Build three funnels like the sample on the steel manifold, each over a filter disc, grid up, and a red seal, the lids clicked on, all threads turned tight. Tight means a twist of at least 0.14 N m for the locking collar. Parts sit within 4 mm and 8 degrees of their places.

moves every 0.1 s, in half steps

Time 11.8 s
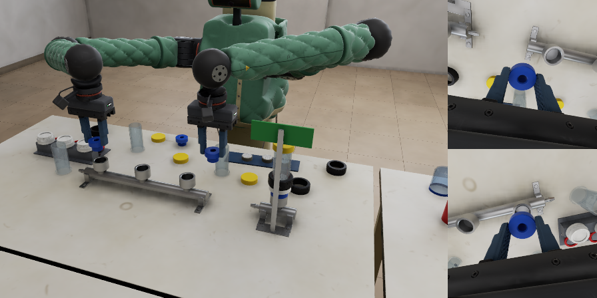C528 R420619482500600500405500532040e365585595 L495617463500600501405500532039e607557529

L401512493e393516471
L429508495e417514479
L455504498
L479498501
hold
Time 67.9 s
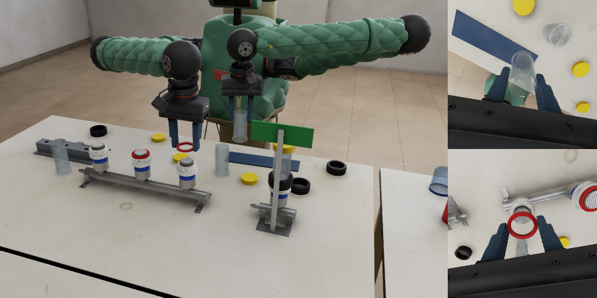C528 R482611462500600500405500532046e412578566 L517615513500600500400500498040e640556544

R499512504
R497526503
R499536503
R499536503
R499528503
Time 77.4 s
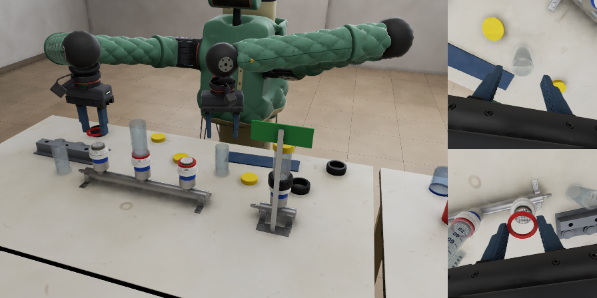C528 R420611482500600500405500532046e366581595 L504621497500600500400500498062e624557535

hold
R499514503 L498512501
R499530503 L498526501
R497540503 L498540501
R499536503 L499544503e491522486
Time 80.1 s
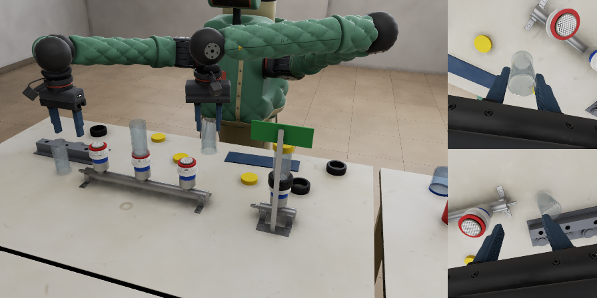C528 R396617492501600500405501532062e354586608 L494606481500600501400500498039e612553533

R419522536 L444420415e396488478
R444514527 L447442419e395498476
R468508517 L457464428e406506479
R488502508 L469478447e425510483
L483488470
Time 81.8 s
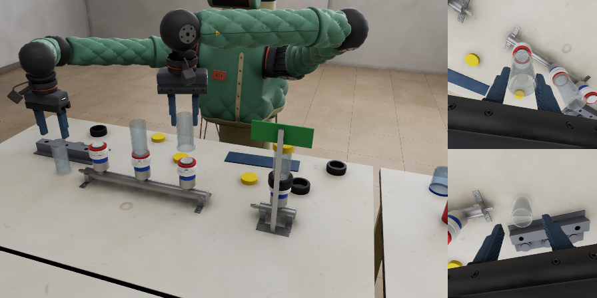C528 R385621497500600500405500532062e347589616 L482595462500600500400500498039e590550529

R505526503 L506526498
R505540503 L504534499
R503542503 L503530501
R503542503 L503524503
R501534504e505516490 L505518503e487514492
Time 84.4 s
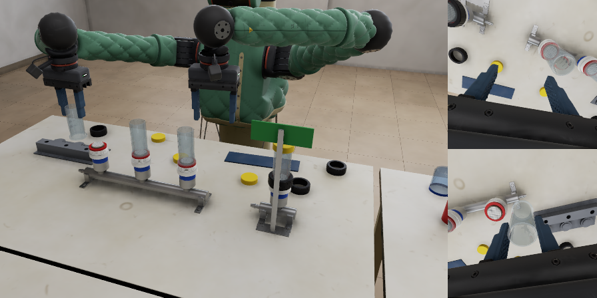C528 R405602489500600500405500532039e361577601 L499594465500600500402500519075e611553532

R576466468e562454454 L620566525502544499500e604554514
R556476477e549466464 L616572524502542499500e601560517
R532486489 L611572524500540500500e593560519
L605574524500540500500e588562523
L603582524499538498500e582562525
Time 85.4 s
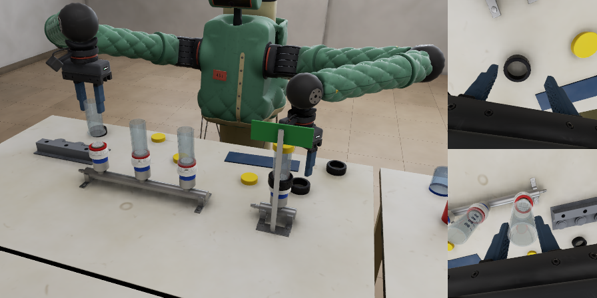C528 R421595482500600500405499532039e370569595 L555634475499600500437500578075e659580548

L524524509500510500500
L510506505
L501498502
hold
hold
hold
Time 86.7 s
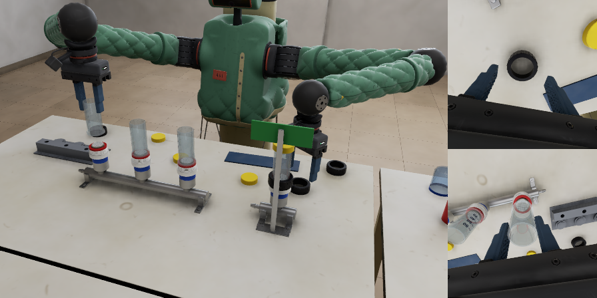C528 R420595482500600500405500532039e370569596 L558638476499600500440500580075e661582550

R497506503 L499504504
R497520503 L499518504499500498500
R496530501499502498500 L499532504
R498532501 L499534503
R499528503 L501528502e490506491
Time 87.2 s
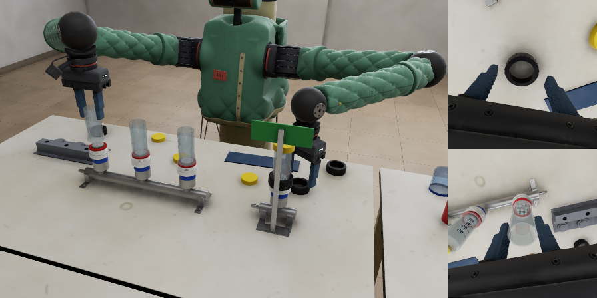C528 R419601482500600500405500533039e368572596 L558644476500600500440500580075e662584549

R499520504 L501516502
R499514504 L499508503
R499510503
R499506503
L499496503
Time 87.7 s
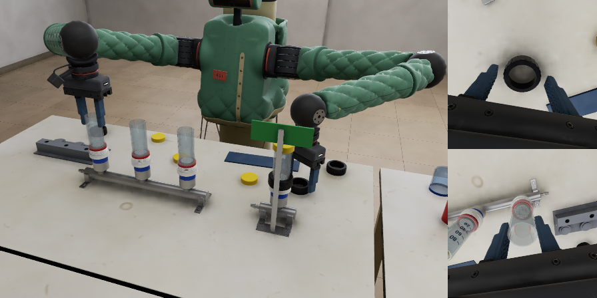C528 R420605482500600500405500533039e367574596 L558647476500600500440500580075e661584549

hold
hold
R499500503500500500523 L499496503500502500469
hold
L499496503500500500500
hold
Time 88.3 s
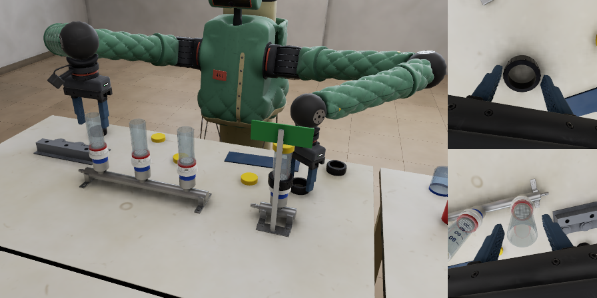C528 R420606482500600500405500533062e367575596 L558647476500600500441500581055e661584549

hold
hold
hold
R499490503 L499482503
R499480503 L498462501500498500500
R501466504 L483436499500484500500
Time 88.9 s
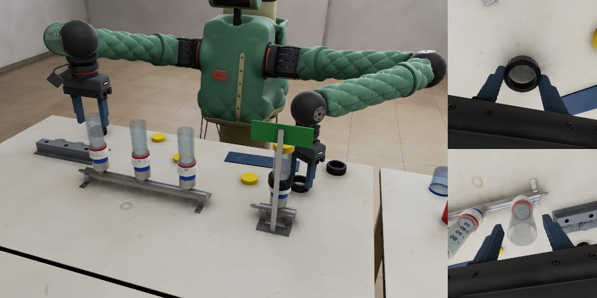C528 R419604482500600500405500533062e368574596 L558644476500600500440500580055e661583549

R501454504 L463418496500464500500e458464474
R516444503491498503500 L434410491500440500500e434452461
R537436502479498507513 L413410485499418498500e414442453
R573452503464496512500 L398414486500406500500e401440451
R604478501448496515500 L395410483500402500500e396438455
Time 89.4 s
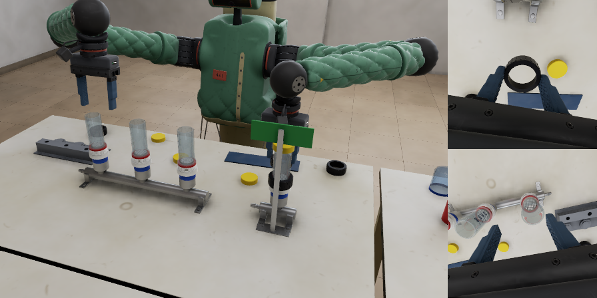C528 R427592482495599487405500531075e369567597 L541623473500600500407500536055e647570542

R621504503439496519500 L397414484500402500500e395444459
R625510502437494519500 L397416484500402500500e391442465
R623522503439494519500 L397418484498402501500e389442470
R620538504440494516500 L397416482498402501500e384442476
R612558507444494515500 L393416483498400501500e377442478
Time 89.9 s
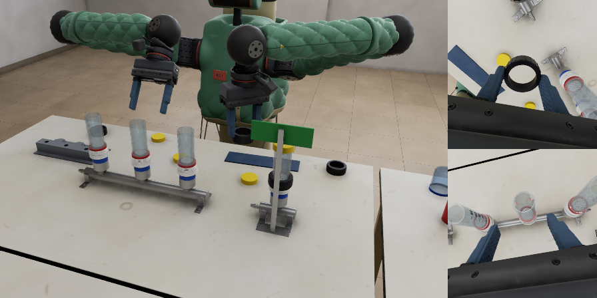C528 R456595482483580442404499528075e371564597 L517604469500600501409500459055e621554536

R599572507449496513500 L393418483498400501500e375446485
R597582505453496512500 L387426483500394500500e365450488
R592582505454496509500 L386440481500390500500e360458490
R576576489459496510500 L397474484498404501500e376476489
R550568466468496506500 L425514490497430499500
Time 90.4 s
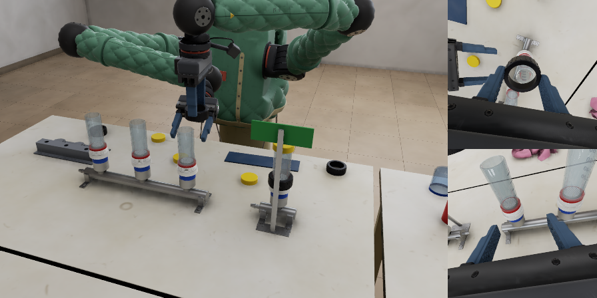C528 R482617482478543413403500524075e382573584 L487587463500600501484501401055e592540535

R521550449482498504500 L460542494498458501500
R500534445492498503500 L485546499
R490518444 L499536503
R483518444 L501522504
R485516450 L499510504
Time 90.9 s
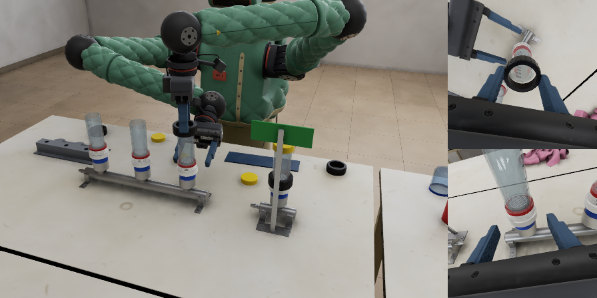C528 R484626469478536409403500523075e387581578 L482596462499600500502500400055e588543533

R486514458
R490510470
R494506481
R497500491
hold
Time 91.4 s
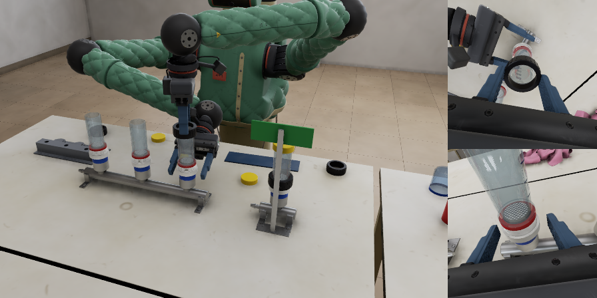C528 R481630460478536409403500523075e389583576 L482597462499600500502500400055e588543533

R499496503
hold
hold
L499498503500500506500
L499500504499500517500e518520490
L501502504500498519500
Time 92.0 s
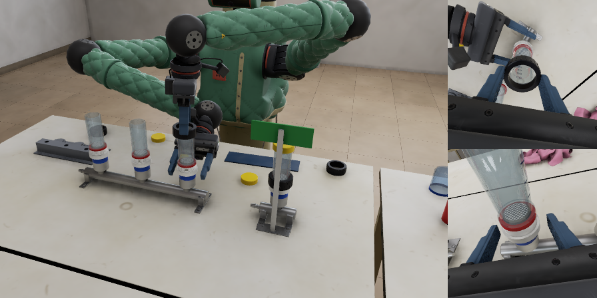C528 R481630460479536409403500523075e389583576 L482598462492600500502500400055e591544532

L503504503
L497506503
R496498501499502498465 L494508502
L496510501499500492500
R501496502500500500500 L501516502500500481500
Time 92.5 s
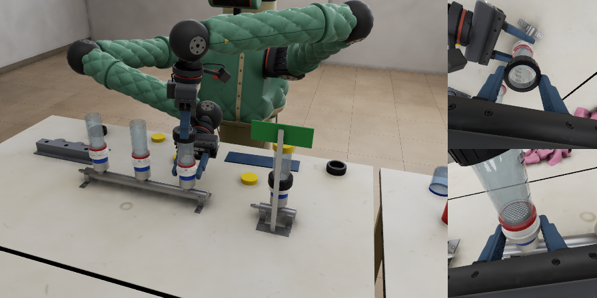C528 R481630460478536409403501524052e389584576 L482600462491600500503501400055e593545532

L499528504500494481500
L497544505501484489500
R499496503 L501554504499476496500e481522487
L501558502500472500500e483522487
L499552503500472500500
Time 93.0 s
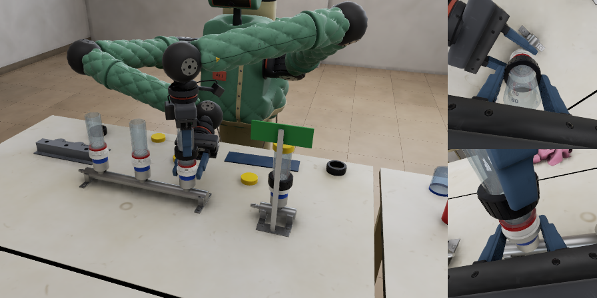C528 R481630460478536409403500523051e389583576 L482614462500600501520501402055e589546531

L499542504500478500500
L499528504498484501500
L499512503
L499504503500520500500
L499502503500558500500e489530485
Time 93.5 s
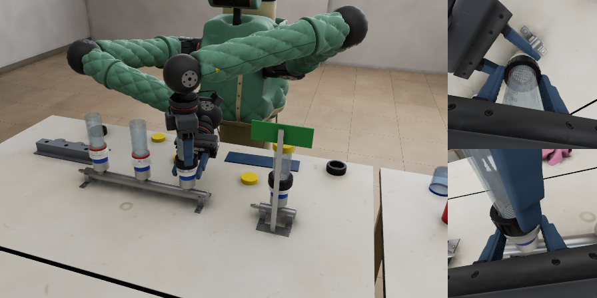C528 R481630460478536409403500523051e389583576 L482619462500600500519500402054e589549530

L499502503500590500500
L499502503500610500500e493544479
L499502503500618500500
L499502503500622500500e493546479
L499500503500622500500
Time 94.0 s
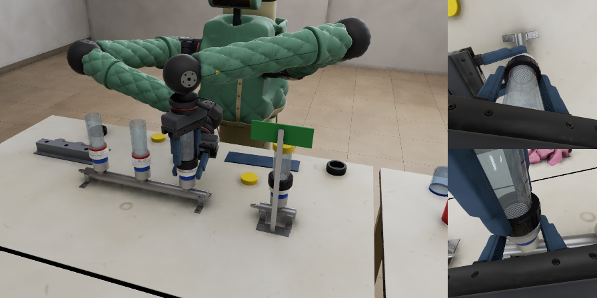C528 R481630460478536409403500523051e389584576 L482619462500600500429500429054e591556527

L499500503500622500500e492542482
L499500503500622500500
L499500503500622500500e490538484
L499502503500622500500
L499500503500622500500e489536485
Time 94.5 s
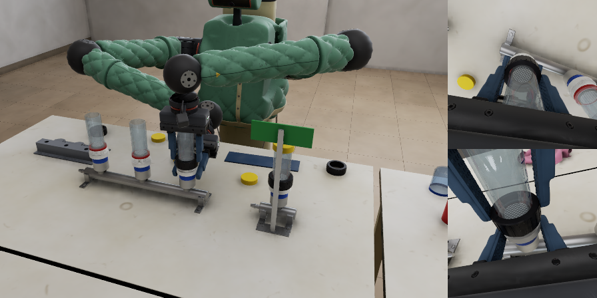C528 R481630460478536409403500523051e389583576 L482619462500600500404500529054e593563524

L499500503500620500500
L499500503500616500500e487536486
L499502503500614500500e487534487
L499500503500616500500
L499500503500616500500e488530489
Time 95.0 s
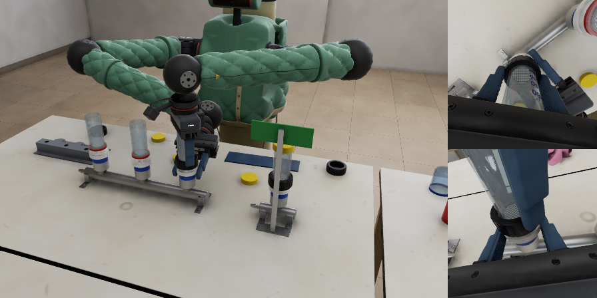C528 R481630460478536409403500523051e389583576 L482619462500600500475500597054e594569522

L499500503500614500500
L499500503500614500500e486528490
L499500503500616500500
L499500503500616500500e486530490
L499500503500616500500
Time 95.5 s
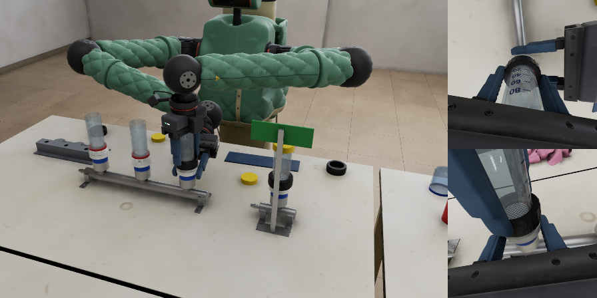C528 R481630460478536409403500523051e389583576 L482619462500600500568500573054e594574521

L499500503500616500500e487526492
L499500503500618500500
L499500503500616500500e487522494
L499500503498616501500
L499500503498616501500e485520492
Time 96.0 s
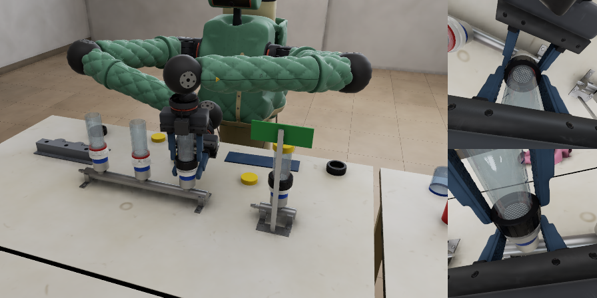C528 R481630460478536409403500523051e389583576 L482619462500600500598500480054e594577520

L499500503500616500500
L499500503500598500500
L499500503500572500510e485516494
L499500503500540500500
L499500503500516500500
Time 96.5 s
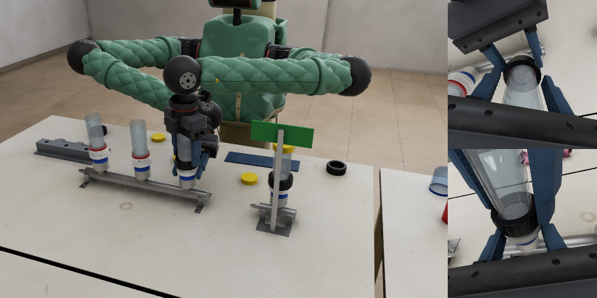C528 R481630460478536409403500523051e389583576 L482620462500600500566500425064e594579519

hold
hold
hold
L499496503500454500500
L499494503500410500500e487500498
L499494503500386500500
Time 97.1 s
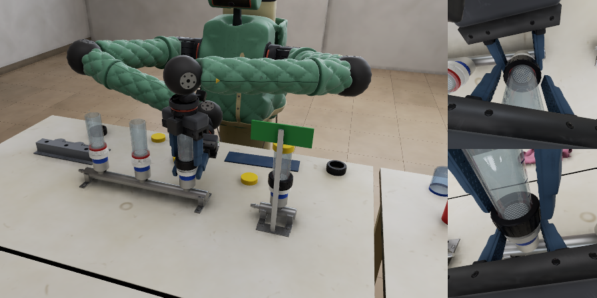C528 R481630460478536409403500523051e389583576 L482620462500600501584500446064e594579519

L499494504500384500500e485492499
L499496504499384498500
L499494503499384498500e485492501
L497496503500384500500
L499494503500384500500e485490501
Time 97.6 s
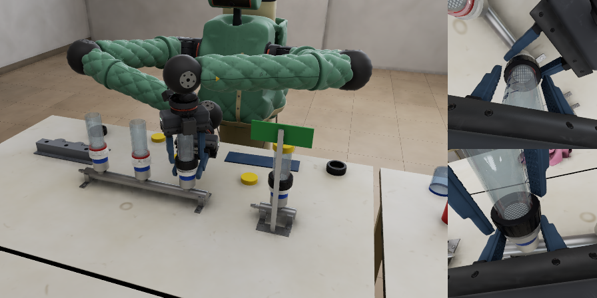C528 R481630460478536409403500523051e389583576 L482619462500600500590500544064e594575520

L499498503500386500500
L499494503500386500500e485492501
L499496503500384500500
L499496503500384500500e485490501
L499498503500386500500
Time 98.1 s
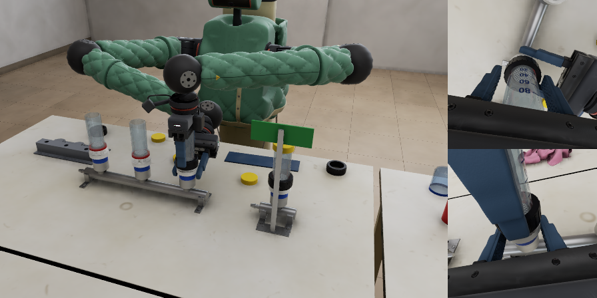C528 R481630460478536409403500523051e389583576 L482619462500600500520500598064e594571522

L501496502500384500500e484486501
L499496504500384500500
L499494504500384500500e484488501
L499496503500386500500
L499496503500384500500e479488501
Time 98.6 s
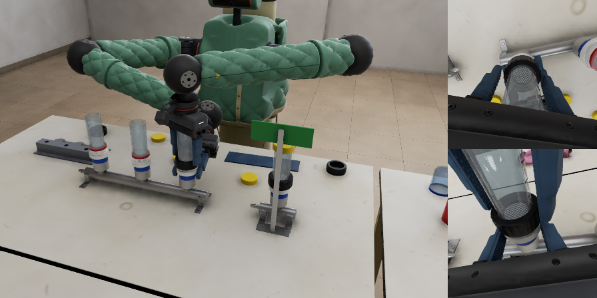C528 R481630460478536409403500523051e389583576 L482619462500600500421500561064e594565523

L499498503500380500500
L499496503500380500500e478484503
L499496503500382500500
L499494503500378500500e478484503
L499496504500380500500
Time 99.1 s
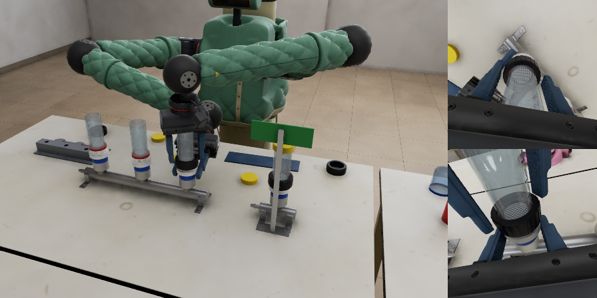C528 R481630460478536409403500523051e389583576 L482619462500600500408500460064e592559525

L499496503500390500479e478484503
L499498503500430500500
hold
hold
L501496502500510500500
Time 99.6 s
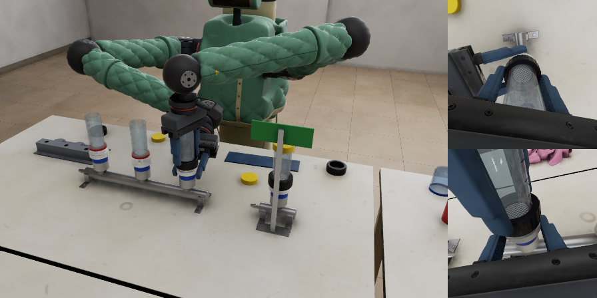C528 R481630460478536409403500523051e389583576 L482619462500600500440500420055e591555527

L499496503500552500500
L499496503500594500500e490536484
L499496503500618500500
L499496503500618500500e490538484
L499498503500620500500
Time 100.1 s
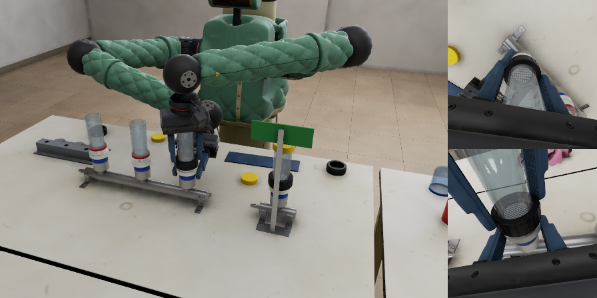C528 R481630460478536409403500523051e389583576 L482619462500600500401500483055e593561525

L499496503500622500500e489534487
L499496503500618500500
L499496503497616499500e487530487
L499498503497616499500
L499496503499616498500e486528490
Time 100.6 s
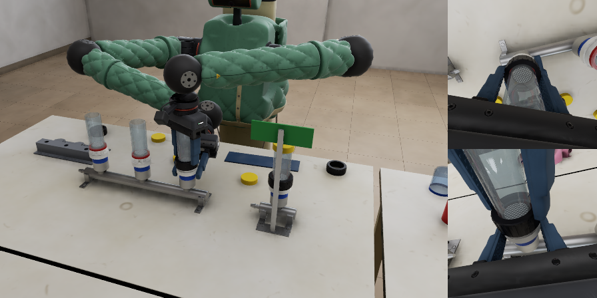C528 R481630460478536409403501523051e389584576 L482619462499600500436500577055e594567523

L499496503499616498500
L499496503497616499500e484524491
L499498503498616501500
L499496503498614501500e486526490
L499496503498612501500
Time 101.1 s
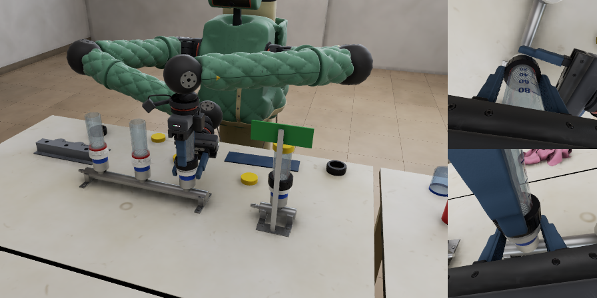C528 R481630460478535409403500523051e389583576 L482619462500600501532500595054e594572521

L499496503498616501500e484524491
L499498503498614501500
L499496503498614501500e487524492
L499496503498614501500
L499496503500614500500e485522492
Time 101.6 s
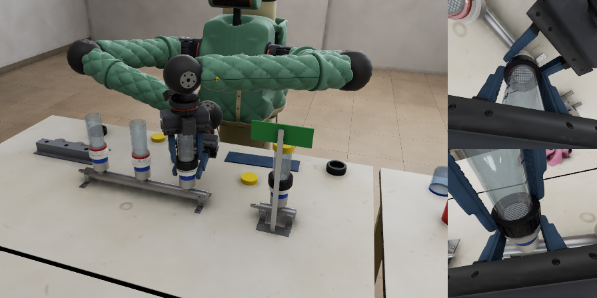C528 R481630460478536409403500523051e389583576 L482619462500600500598500522054e594576520

L499498503500612500500
L499496503498614501500e485520492
L499496503498616501500
L499496503500602500510e485520494
L499496503500560500500
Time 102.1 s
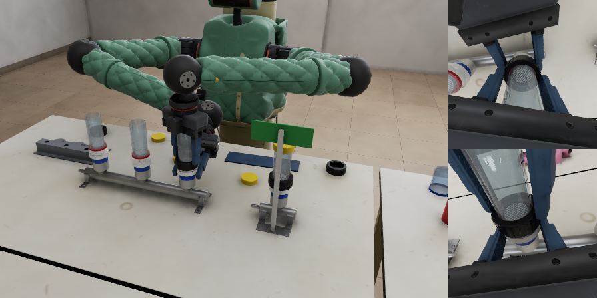C528 R481630460478536409403500523051e389583576 L482619462500600500572500431060e594580519

L499496503500522500500
hold
hold
hold
L499496503500454500500
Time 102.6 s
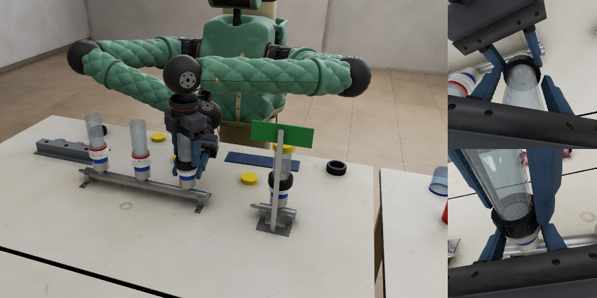C528 R481630460478536409403500523051e389583576 L482619462500600500567500426064e594580519

L499496503500410500500e487498498
L499496503500388500500
L497494503500386500500e487494500
L497498505500384500500
L499496503500384500500e485490501
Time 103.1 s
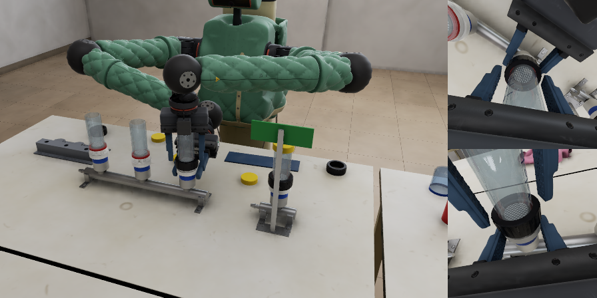C528 R481630460478536409403500523051e389583576 L482619462500600501599500515064e594577520

L501498502499386498500
L499494503499384498500e484488501
L499496503500386500500
L499494503500386500500e487494500
L501496502500384500500
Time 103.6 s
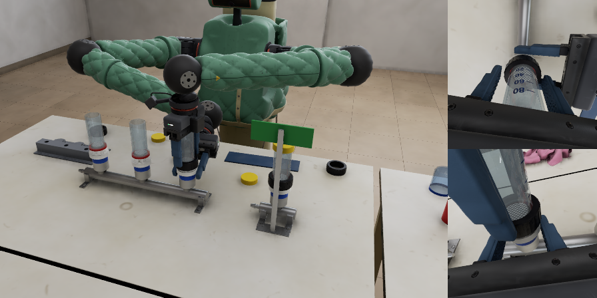C528 R481630460478536409403500523051e389583576 L482619462500600500539500592064e594573521

L499496503500386500500e483492499
L499498503500384500500
L499496503500384500500e484488501
L499496504500384500500
L499494504500386500500e484488501
